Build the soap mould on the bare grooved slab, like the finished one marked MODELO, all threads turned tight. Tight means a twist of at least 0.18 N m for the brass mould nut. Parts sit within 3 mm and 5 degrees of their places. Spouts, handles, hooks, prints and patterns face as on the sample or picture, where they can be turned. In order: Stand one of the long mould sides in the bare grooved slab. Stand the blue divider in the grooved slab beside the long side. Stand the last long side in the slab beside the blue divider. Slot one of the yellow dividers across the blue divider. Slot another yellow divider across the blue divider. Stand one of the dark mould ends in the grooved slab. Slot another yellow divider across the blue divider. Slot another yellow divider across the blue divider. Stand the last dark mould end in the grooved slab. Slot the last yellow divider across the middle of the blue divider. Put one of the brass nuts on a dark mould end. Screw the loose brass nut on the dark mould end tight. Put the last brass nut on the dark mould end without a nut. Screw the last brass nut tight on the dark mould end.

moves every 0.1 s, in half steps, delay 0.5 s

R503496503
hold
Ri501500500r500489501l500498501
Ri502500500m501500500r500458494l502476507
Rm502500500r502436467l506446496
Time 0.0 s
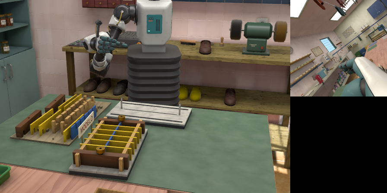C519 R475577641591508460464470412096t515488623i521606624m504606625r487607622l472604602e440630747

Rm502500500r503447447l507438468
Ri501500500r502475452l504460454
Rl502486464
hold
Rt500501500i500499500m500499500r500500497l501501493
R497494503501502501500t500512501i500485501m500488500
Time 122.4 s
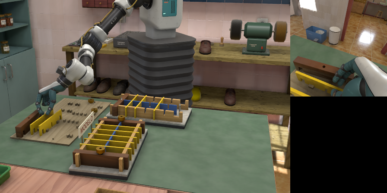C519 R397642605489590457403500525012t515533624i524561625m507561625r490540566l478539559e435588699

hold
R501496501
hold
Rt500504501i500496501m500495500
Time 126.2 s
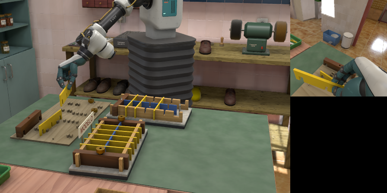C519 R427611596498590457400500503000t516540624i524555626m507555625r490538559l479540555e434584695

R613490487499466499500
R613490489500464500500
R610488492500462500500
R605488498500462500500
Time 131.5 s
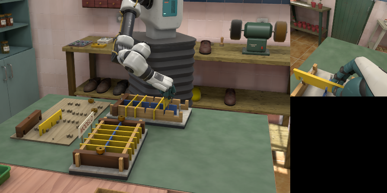C519 R527629618520590540595492469000t516540624i524555626m507555625r490538559l479540555e476598681

R500508503
R501508504
R503508503
R501508501
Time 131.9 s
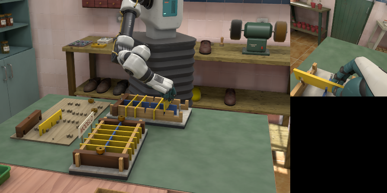C519 R527631618521590539595491469000t516540624i524555626m507555625r490538559l479540555e476598681

R501508501
R500508503
R500506503
R497502503
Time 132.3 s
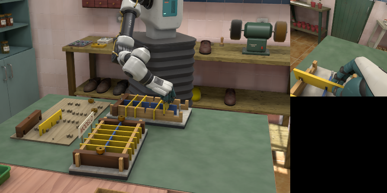C519 R527634618521589539595491469000t516540624i524555626m507555625r490538559l479540555e477599682

R497498503
R496498504
R499500504500500503500
R503504503501500504500
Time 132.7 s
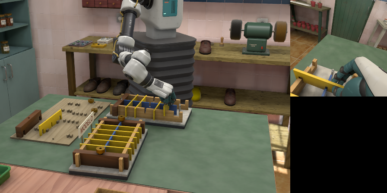C519 R527636618521589539595491469000t516540624i524555626m507555625r490538559l479540555e477599682

R504506501501500507500
R504508501501500507500
R503508503
R503508503
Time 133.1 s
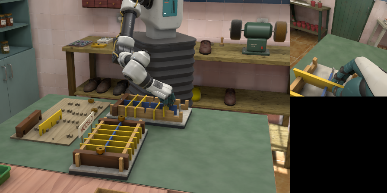C519 R526637618521590539595491469000t516540624i525555626m507555625r490538559l479540555e477599682

R501508501
R501508501
R501506501
hold
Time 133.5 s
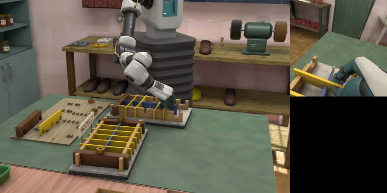C519 R527639618518590540595495469000t516540624i525555626m507555625r490538559l479540555e479599682

hold
hold
Rt501515494i498492497m499493496
Rt500503499i500499499m500499499
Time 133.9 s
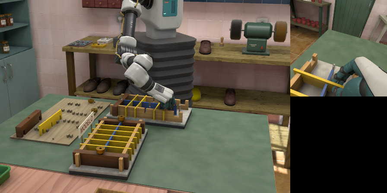C519 R527642618517590541595496469000t516540624i525555626m507555625r490538559l479540555e480599682

Rt500498500i500502500m500502500
Rt500497500i500504500m500504500
Rt500495500i500506500m500505500r500500501l500500501
Rt500495500i499505500m499504500r500501503l500500502
Rt500497500i499503500l500499502
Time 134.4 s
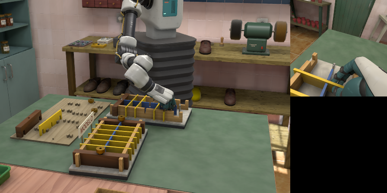C519 R527642618517590540595496469001t516539624i525555626m507555625r490538559l479540555e481599682

Ri499500500r500500502l500499503
Rr500500502l500500502
Rl500500502
Rt499500500
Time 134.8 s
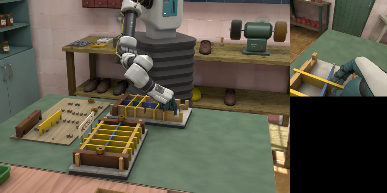C519 R527642618517590540595496469009t516535624i525560626m507560625r490538560l479540556e481599682

Rr500501501
Rr500501501
R501490504t500491500i500509500m500509500r500501501
R501472504r500501501
R496454501501504501500m500507500r500501501
R486446497501514501500
R475450494500524500500
R465464493500532500500
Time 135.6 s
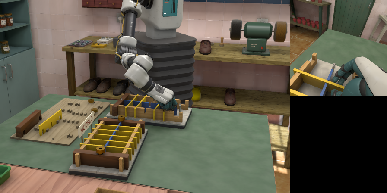C519 R527642618517590540595496469013t515533624i524561626m506561625r490539564l478539560e481599682

R462478493500538500500
R462486490501540499500
R463488488501540499500
R465490487500540500500
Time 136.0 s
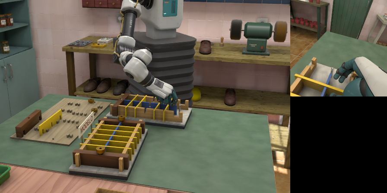C519 R526635617518590540594497465030t515524624i524569626m506569625r490540566l478539560e477599682

R466492488500540500500
R466494488500538500500
R465494487500538500500
R466496486500540500500
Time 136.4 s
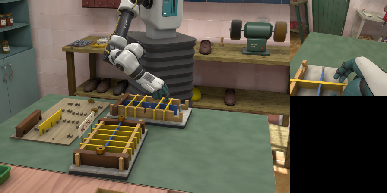C519 R518630615528590534582497442030t515524624i524570626m506569625r490540566l478539560e464599687

R466496486500540500500
R466496486500538500500
R463496486500540500500
R463498486500540500500
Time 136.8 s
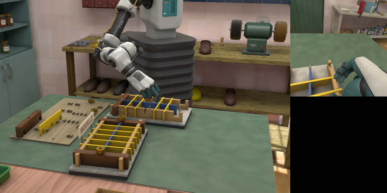C519 R511628612537589525562497421030t515524624i524570626m506569625r490540566l478539560e453598693

R463498486500540500500
R460498486501540499500
R459498484503540500500
R458498486501540501500
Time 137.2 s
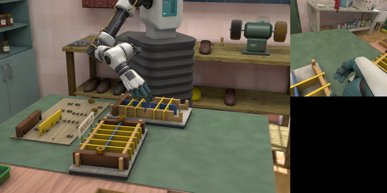C519 R503628608543589514537497407030t515524624i524570626m506569625r490540566l478539560e446596699

R455498486500540500500
R452498486500540500500
R449498486500540500500
R448500487501540501500
